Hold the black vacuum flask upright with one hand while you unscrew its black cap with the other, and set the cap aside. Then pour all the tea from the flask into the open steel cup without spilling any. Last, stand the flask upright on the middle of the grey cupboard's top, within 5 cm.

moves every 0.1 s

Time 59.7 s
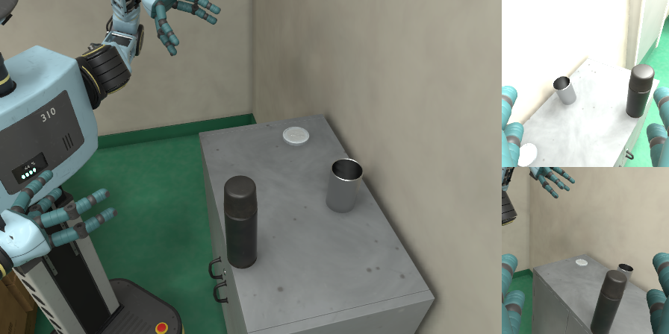C544 R427620360551507586585482451112t519434631i519566631m481566631r481434631e348673314 L464604470573550452438518424112t519566631i519434631m481434631r481566631e406641534

R499500500t500501500 L499500500
R501500502502498503500 L499501499499500504500
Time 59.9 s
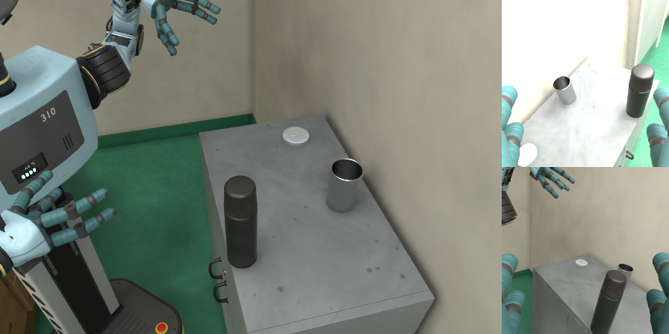C544 R427620360551507586585482451112t519435631i519566631m481566631r481434631e348673314 L464604470572550452438518424112t519566631i519434631m481434631r481566631e406641534

R503500504504496508500i500499500m500499500r500501500 L499503497498501512500
R508500508508492517500t500502501i500496502m500496502r500504502 L498505494496501524500
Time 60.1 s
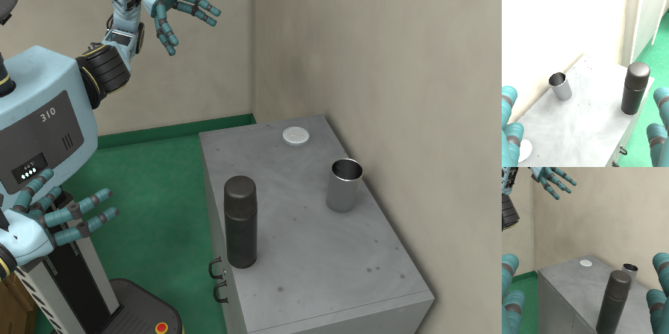C544 R428620361548507588587488453112t519435631i519565631m481565631r481435631e349672314 L464605470568555451436512424112t519566631i519434631m481434631r481566631e407639534

R513501511512489527500t500501500i500499500m500499500r500501500 L498509491494500538500
R517501514515486535500t500503501i500496501m500496501r500504501 L497511488494499549500
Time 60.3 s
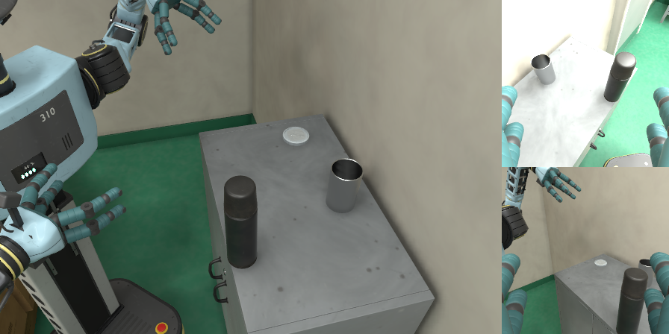C544 R430621363540508591591506459111t519436632i519564632m481564632r481436632e352670312 L463607468554567449435495424112t519566631i519434631m481434631r481566631e410633535

R519501515515485540500t500506501i500491502m500491502r500509502 L497513487494497555500
R519502516513486542500t500502501i500498501m500498501r500502501 L496513487496496557500
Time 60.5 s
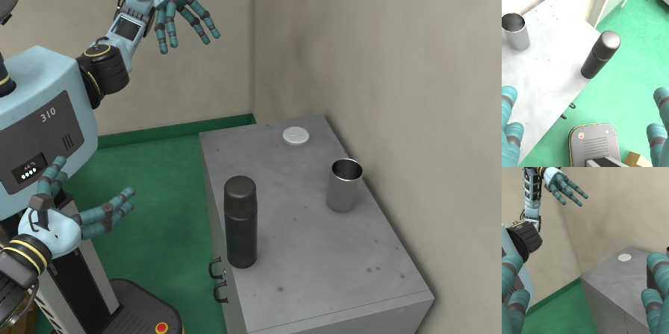C544 R433621366530507595590531470103t519440632i519559633m481559633r481441633e358668311 L462610466530579447442471424112t519566631i519434631m481434631r481566631e416626535

R519502516511487543500t500506501i500492502m500492502r500508502 L494513487498495558500
R518502515509488543500t500499499i500501499m500501499r500499499 L493512487500494558500
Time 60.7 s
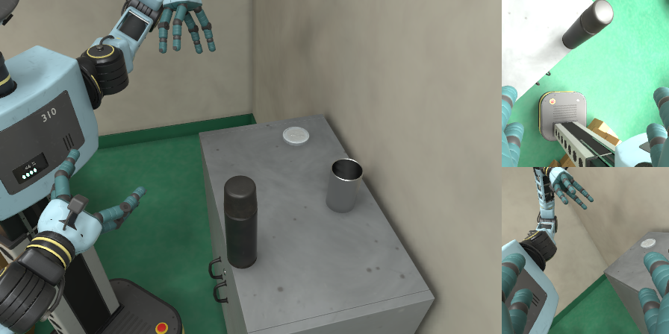C544 R437621369520507598581555479099t519442633i519557634m481557634r481443634e364665310 L461612463503585447457453423112t519566631i519434631m481434631r481566631e423621534

R518502514507489542500t500504501i500494501m500494501r500506501 L492511487501493558500
R517503514504490542500t500498499i500503499m500503499r500497499 L492511487503493557500
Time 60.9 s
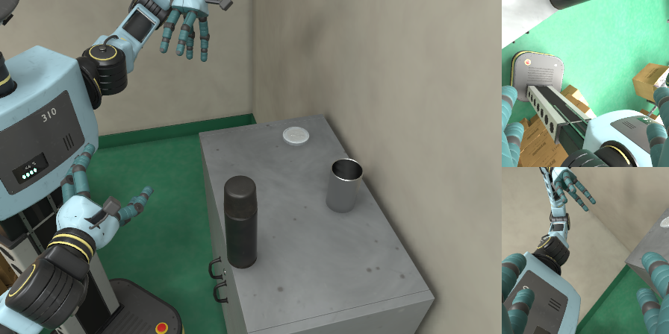C544 R440622371511507599566574488098t519442633i519556634m481556634r481444634e370662310 L459614461477582447479443421112t519566631i519434631m481434631r481566631e429618532

R518503513502491541500t500504501i500494501m500494501r500506501 L493511487505493557500
R518504513500493541500t500498499i500503499m500503499r500497499 L493511487507493557500
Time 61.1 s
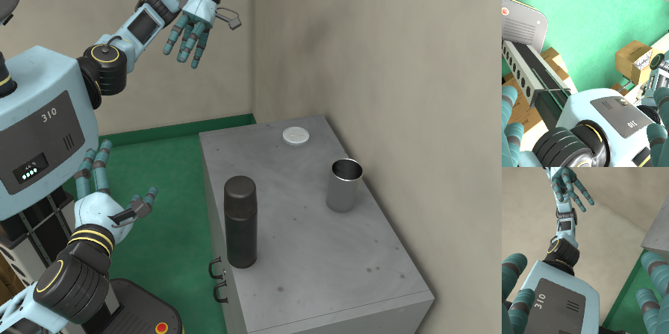C544 R443622373503508600547588492096t519443633i519555634m481555634r481445634e375660311 L458616459453571448502442419112t519566631i519434631m481434631r481566631e434617530

R518504512498494540500t500504501i500494501m500494501r500506501 L494511487508494557500
R517505511496495539500t500498499i500503499m500503499r500497499 L495511486508494557500
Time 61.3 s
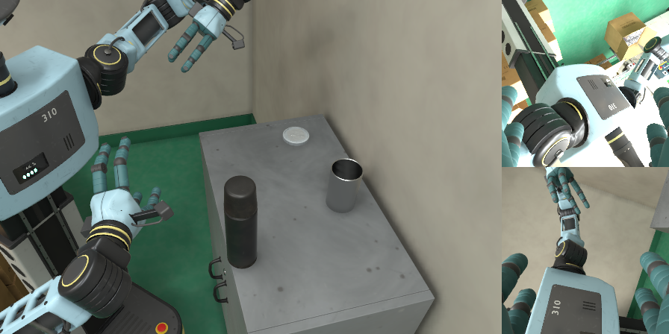C544 R446623375497509600525597492095t519443633i519555634m481555634r481445634e380657312 L457617457433554449523450416112t519566631i519434631m481434631r481566631e437617529

R517505510495495537500t500504501i500494501m500494501r500506501 L496511485508495557500
R516505510493496536500t500498499i500503499m500503499r500497499 L498512485509496557500
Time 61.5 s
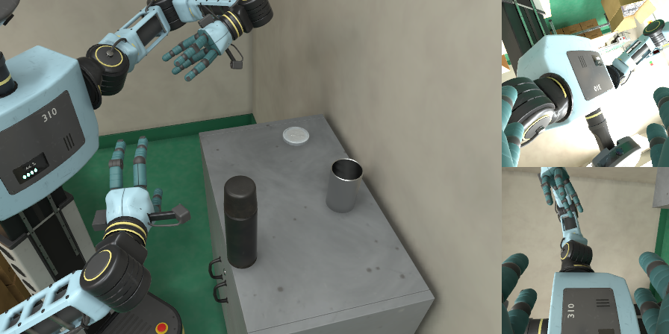C544 R449624377492510599503599490093t519444633i519554634m481554634r481446634e384654313 L456619454420532449540465415112t519566631i519434631m481434631r481566631e440618528

R516505510491497534500t500505501i500493501m500493501r500507501 L499513484509497557500
R516505509489498532500t500498499i500503499m500503499r500497499 L501516484509497558500
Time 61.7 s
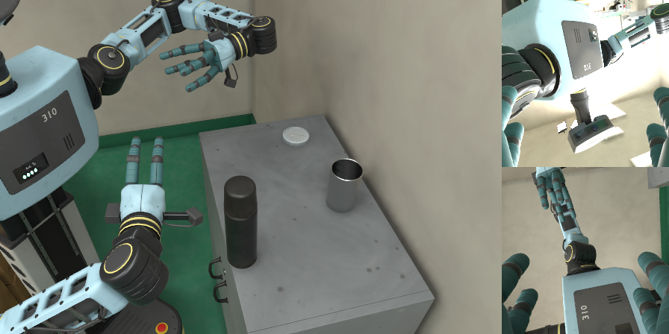C544 R452626379487513598483597485091t519445633i519552634m481552634r481448634e389650315 L456620452414506449550486414112t519566631i519434631m481434631r481566631e442619527

R516506509487499530500t500506501i500492501m500492501r500508501 L501518483508497558500
R516506508485500528500t500498499i500503499m500503499r500497499 L503521483507498558500
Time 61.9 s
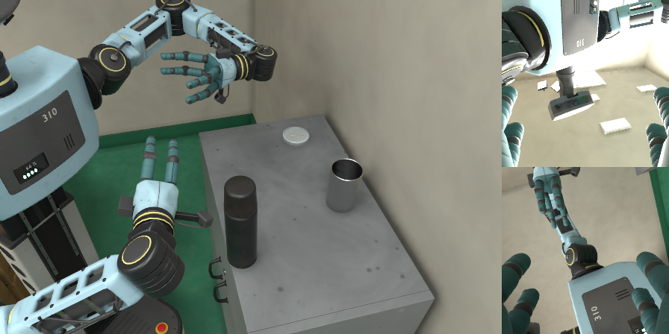C544 R456627380483518597466591477088t519446633i519551634m481551634r481449634e393646316 L457623449418479447552508415112t519566631i519434631m481434631r481566631e444620526

R515506508483501525500t500506500i500492500m500492500r500508500 L504523482506498557500
R514506507481501522500t500498499i500504498m500504498r500496498 L505527481506498557500
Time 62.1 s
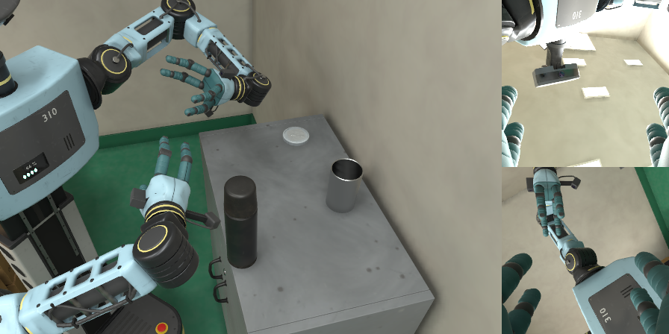C544 R458628382480525595453583469086t519448633i519550634m481550634r481450634e397642319 L458626446429454446547528416112t519566631i519434631m481434631r481566631e445622525

R514507506479501519500t500505500i500494500m500494500r500506500 L506530481505498557500
R513507506478501516500t500496499i500507498m500507498r500493498 L506534481503498558500
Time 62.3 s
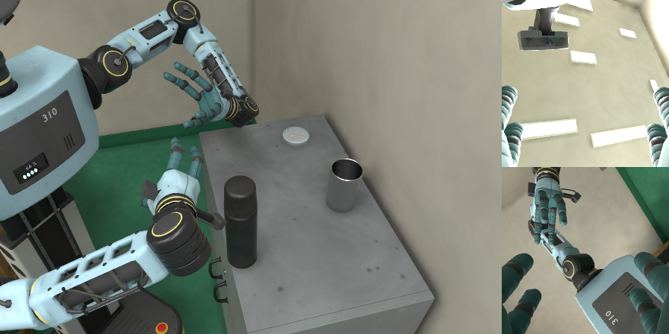C544 R461630383477533591444572459085t519448632i519549633m481549633r481451633e401637321 L460631442449435444535544417112t519566631i519434631m481434631r481566631e447625524

R512506505476502513500t500497499 L506537480502497558500
R511506505475502509500 L506542480501496558500
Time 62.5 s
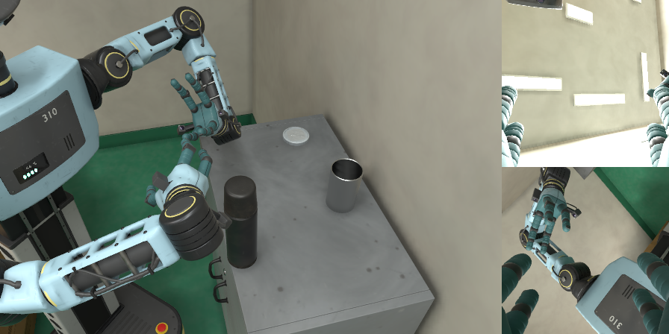C544 R463631383474544586438561451092t519445632i519554632m481554632r481446632e404632325 L462637439475422442519554418112t519566631i519434631m481434631r481566631e449629523

R511505504473501506500i500503499r500497499 L505546479501496558500
R510505503472500502500t500502500i500498500m500498500r500502500 L504550479500495558500
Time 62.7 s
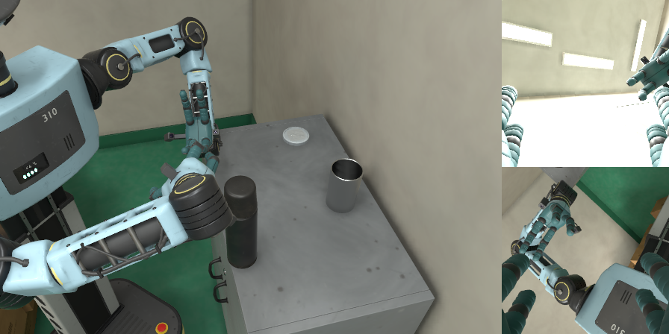C544 R466632384473556579436551442094t519445631i519555632m481555632r481445632e407626329 L464645435504418442501558418112t519566631i519434631m481434631r481566631e450635522

R509505503470500498500t500506501i500490501m500490501r500510501 L503553478499495558500
R508505503469499494500t500502500i500497500m500497500r500503500 L501556478498494558500e501544485
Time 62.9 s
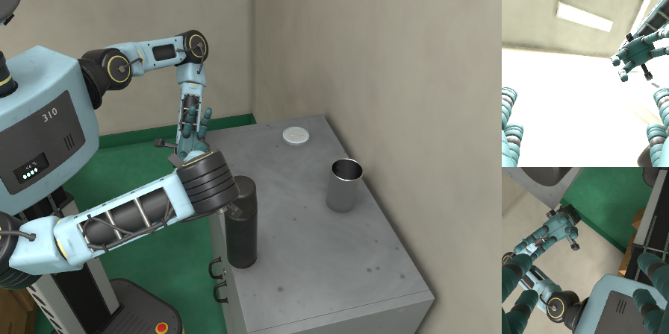C544 R468634384473568568437540434086t519448632i519551632m481551632r481449632e409621334 L466655432533424444484555418112t519566631i519434631m481434631r481566631e451643520

R507504503468497491500t500507501i500489501m500489501r500511501 L499559477498494558500
R506502502467495487500t500498499i500504499m500504499r500496499 L497562475497495557500
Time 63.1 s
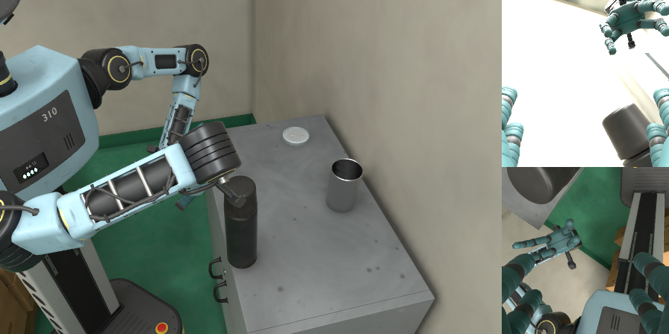C544 R469635384475581553440530426081t519450632i519548632m481548632r481453632e411615339 L466665428559439447470545416112t519566631i519434631m481434631r481566631e451651517

R504501502466493484500t500498499i500504499m500503499r500496499 L496565474496496558500
R502500503466491482500e496469515 L494564474494496555500
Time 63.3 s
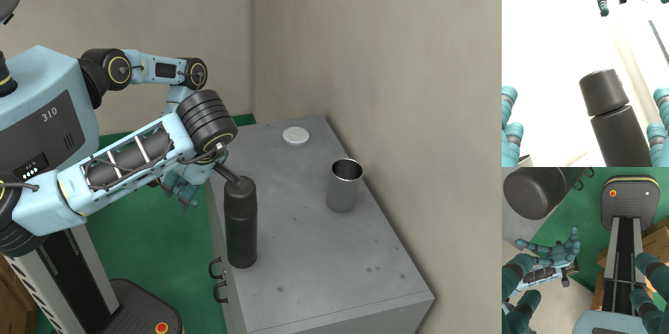C544 R470635384481592535445520419087t519448631i519551632m481551632r481449632e411611342 L466677424577460450459531414112t519566631i519434631m481434631r481566631e449659514

R501499504468490481500t500500499i500502499r500498499e492466511 L493560475493497551500
R499499503472490483500t500501500e491470508 L493549479493498542500
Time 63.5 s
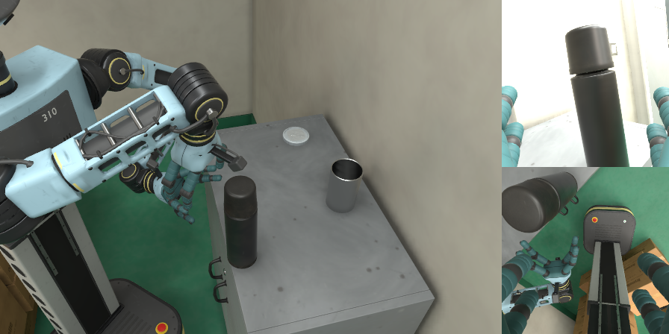C544 R471636385490598516452510413088t519448631i519552631m481552631r481448631e410605344 L466688420586482453455514412112t519566631i519434631m481434631r481566631e447666510

R498499502479492486500 L494536484494499531500
R498499501486494491500 L496521490497500519500
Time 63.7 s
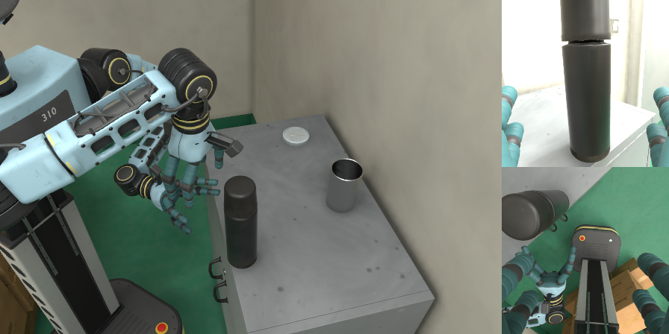C544 R471636385497600504457502410088t519448631i519552631m481552631r481448631e409601345 L465694417588495453454503411112t519566631i519434631m481434631r481566631e446669508

R498499500493497495500 L498510495
L499503498500500504500
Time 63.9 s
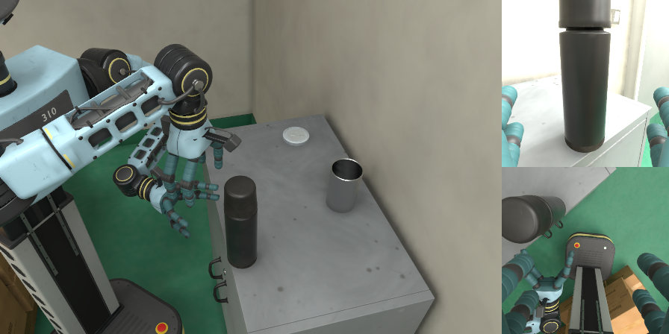C544 R471635385500600500458500409088t519448631i519552631m481552631r481448631e408599345 L465696417588499453453500412112t519566631i519434631m481434631r481566631e446670507

hold
hold
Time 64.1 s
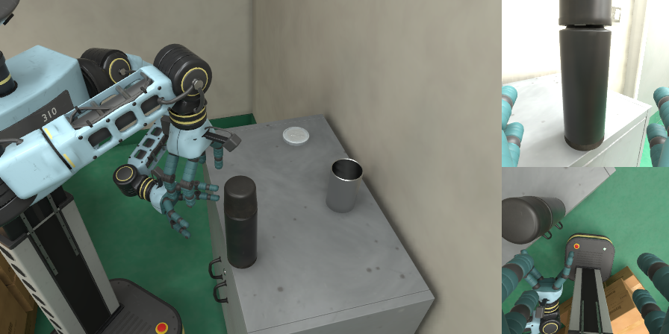C544 R471635385500600500458500409088t519448631i519552631m481552631r481448631e408599345 L465696417589500454454500411112t519566631i519434631m481434631r481566631e446670507

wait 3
R497499500 L498498499
hold
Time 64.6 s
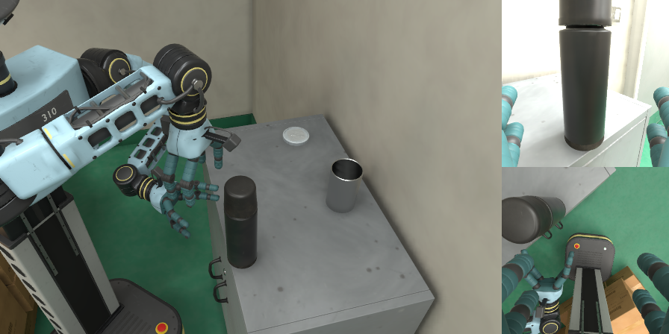C544 R471635385500600500458500409088t519448631i519552631m481552631r481448631e408599345 L465696417589500454454500411112t519566631i519434631m481434631r481566631e446670507

hold
L498499500
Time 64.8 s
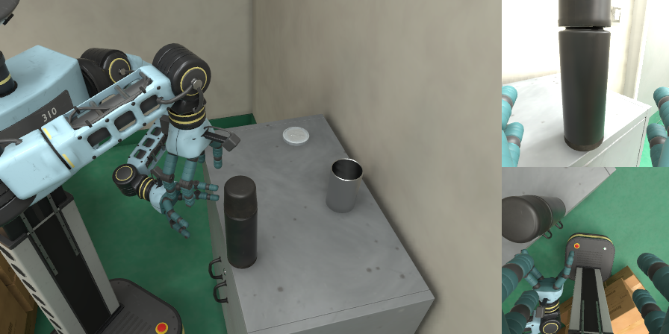C544 R471635385500600500458500409088t519448631i519552631m481552631r481448631e408599345 L464695416589500454454500411112t519566631i519434631m481434631r481566631e446670507

hold
hold
L504504497t500498501i500504501m500504501r500496501
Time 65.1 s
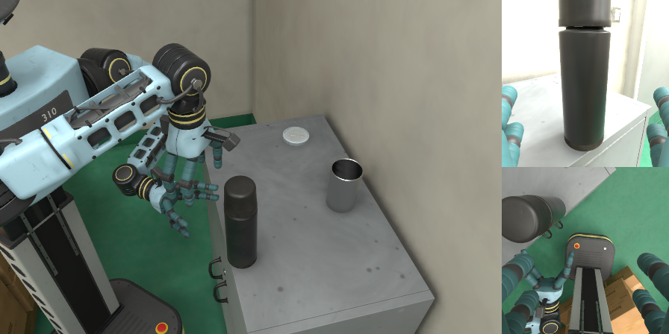C544 R471635385500600500458500409088t519448631i519552631m481552631r481448631e408599345 L465695416589500454454500411112t519566631i519434631m481434631r481566631e446670507

L512508494500500499500t500492503i500513504m500513504r500487504
L525512487t500496501i500504502m500504502r500496502
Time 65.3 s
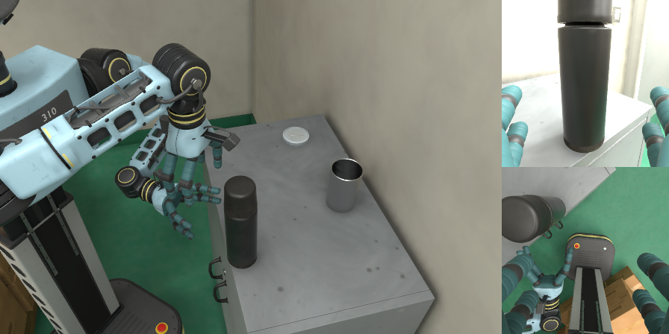C544 R471635385500600500458500409088t519448631i519552631m481552631r481448631e408599345 L467697415589500454454500411106t519562633i519440633m481440633r481560633e446670507

R498500499 L538513481t500489503i500516504m500516504r500484504
L548511475t500500498i500498498m500498498r500502498e516502483
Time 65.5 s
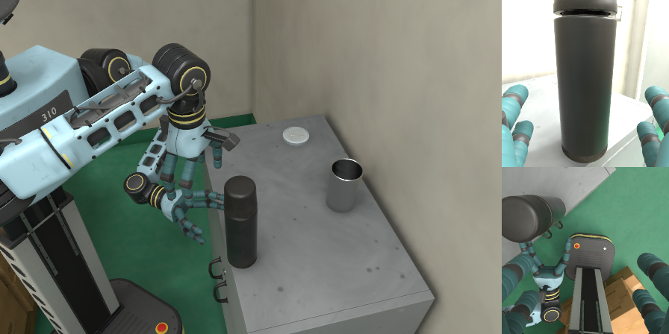C544 R471635385500600500458500409088t519448631i519552631m481552631r481448631e408599345 L474699412589499454454500411096t519557634i519445635m481445635r481555635e447671505

L553507472t500501498i500497497m500497497r500503497e518500481
L553503472t500502497i500494496m500494496r500506496
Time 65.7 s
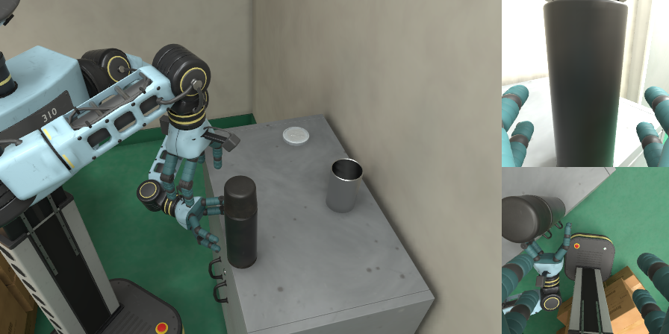C544 R471635385500600500458500409088t519448631i519552631m481552631r481448631e408599345 L483701407589499454454500411102t519559632i519442632m481442632r481558632e450671501

L549501474t500498499i500499498m500499498r500501498
L538499480t500496499i500503499m500503499r500497499
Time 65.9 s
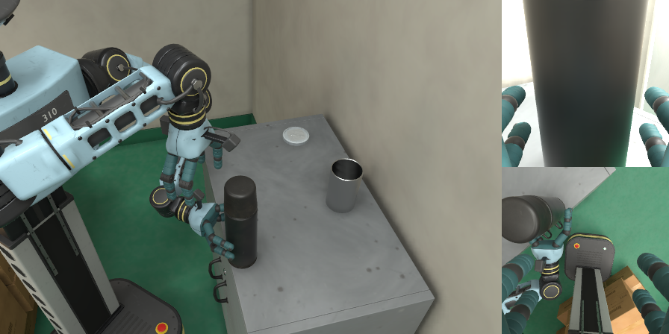C544 R471635385500600500458500409088t519448631i519552631m481552631r481448631e408599345 L492701403589499454454500411100t519558631i519441631m481441631r481559631e453671498

L526499486t500495500i500504500m500504500r500496500
L515499491t500495500i500505500m500505500r500495500
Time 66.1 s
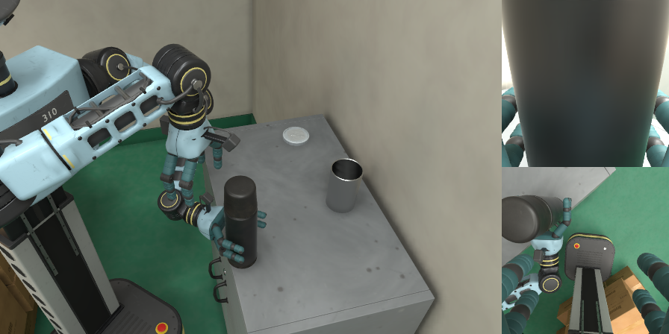C544 R471635385500600500458500409088t519448631i519552631m481552631r481448631e408599345 L496701400589499454454500411095t519555631i519444631m481444631r481556631e454672496

L508499495t500496500i500505500m500505500r500495500
Lt500498500i500503500m500503500r500497500
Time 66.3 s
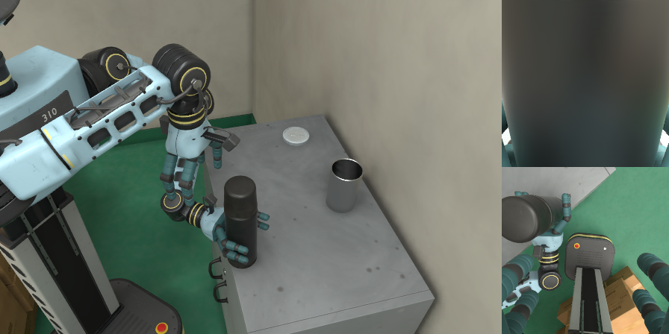C544 R471635385500600500458500409088t519448631i519552631m481552631r481448631e408599345 L497701400589499454454500411091t519553631i519446631m481446631r481554631e454672495

Lt500492500i500511501m500511501r500489501
Lt500499500i500501500m500501500r500499500
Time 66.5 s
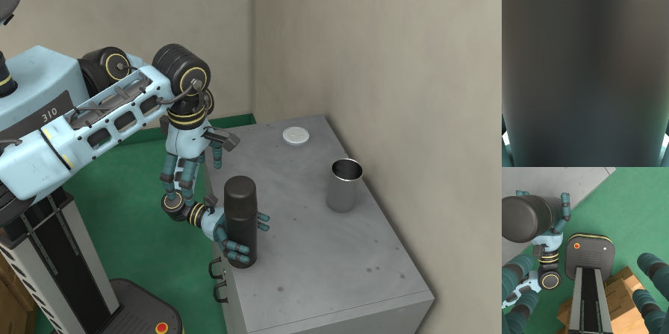C544 R471635385500600500458500409088t519448631i519552631m481552631r481448631e408599345 L498701400589500454454500411082t519549631i519451632m481451632r481549632e454672495

Lt500493501i500510501m500510501r500490501
Lt500495500i500503499m500503499r500498499
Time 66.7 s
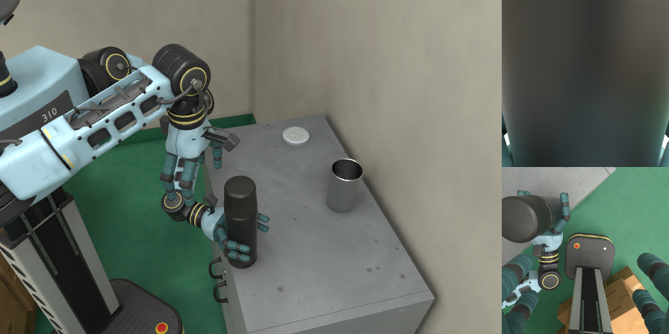C544 R471635385500600500458500409088t519448631i519552631m481552631r481448631e408599345 L498701400589500454454500411077t519547631i519453632m481453632r481547632e454672495

Lt500495500r500497499
Lt500496499i500503499m500503499r500497499
Lt500495500i500504500m500504500r500496500
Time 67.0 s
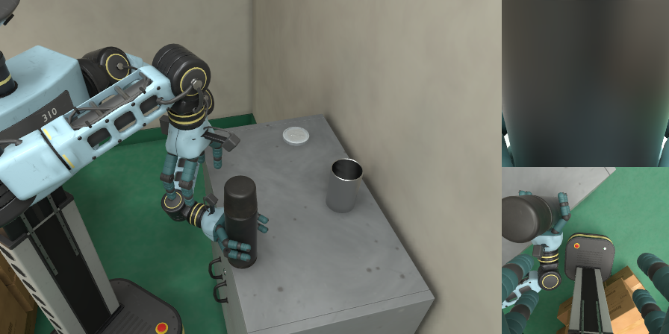C544 R471635385500600500458500409088t519448631i519552631m481552631r481448631e408599345 L498701400589500454454500411072t519543631i519455631m481455631r481545631e455672495

Lt500495500i500505500m500505500r500495500
Lt500495500i500505500m500505500r500495500
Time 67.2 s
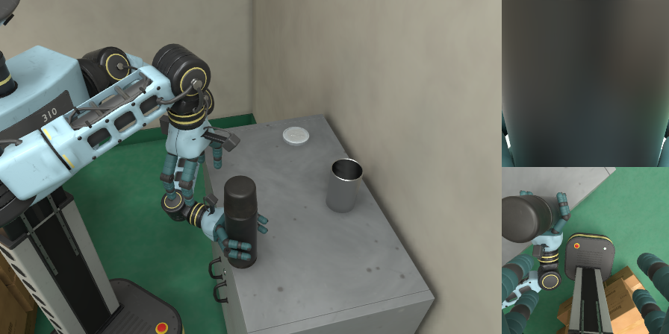C544 R471635385500600500458500409088t519448631i519552631m481552631r481448631e408599345 L498701400589500454454500411066t519540631i519458631m481458631r481542631e455672495

Lt500495500i500505500m500505500r500495500
Lt500495500i500505500m500505500r500495500
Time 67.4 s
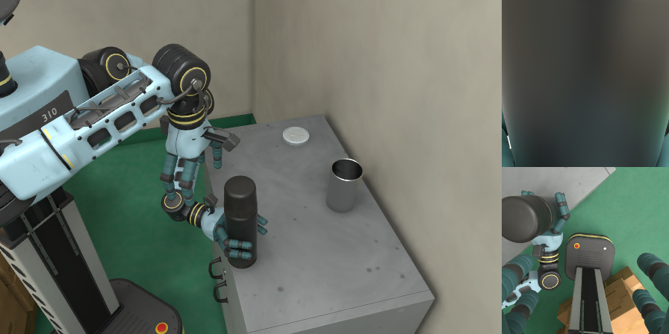C544 R471635385500600500458500409088t519448631i519552631m481552631r481448631e408599345 L498701400589500454454500411059t519536631i519461631m481461631r481539631e455672495

Lt500495500i500505500m500505500r500495500
Lt500495500i500505500m500505500r500495500
